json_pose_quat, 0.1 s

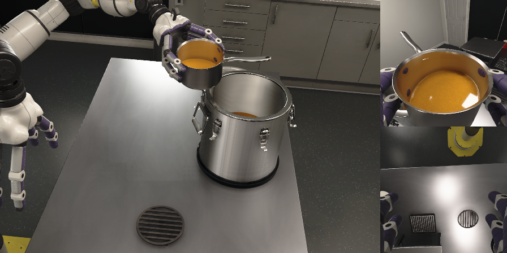R 566 -355 458, 0 0 -100, 0 100 0, 202, tips 29 -117 235, 29 116 235, -29 116 235, -29 -116 235. L 973 273 470, 69 -60 -39, -69 -71 -13, 161, tips 29 91 235, 29 -95 236, -29 -94 234, -29 92 235. Camera 1052 -1107 1294, -5 77 -64, 99 11 5
{"right": {"position": [0.566, -0.355, 0.458], "rotation": [0.000, 0.000, 1.000, -0.001], "gripper": 0.202, "thumb": [0.029, -0.117, 0.235], "index": [0.029, 0.116, 0.235], "middle": [-0.029, 0.116, 0.235], "ring": [-0.029, -0.116, 0.235]}, "left": {"position": [0.973, 0.273, 0.470], "rotation": [0.156, 0.758, -0.348, 0.529], "gripper": 0.161, "thumb": [0.029, 0.091, 0.235], "index": [0.029, -0.095, 0.236], "middle": [-0.029, -0.094, 0.234], "ring": [-0.029, 0.092, 0.235]}}

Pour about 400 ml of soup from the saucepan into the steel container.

{"right": {"position": [0.565, -0.355, 0.458], "rotation": [0.000, 0.000, 1.000, 0.000]}, "left": {"position": [1.017, 0.310, 0.477], "rotation": [0.087, 0.775, -0.330, 0.532], "gripper": 0.146, "thumb": [0.029, 0.068, 0.236], "index": [0.029, -0.062, 0.238], "middle": [-0.029, -0.056, 0.236], "ring": [-0.029, 0.054, 0.235]}}
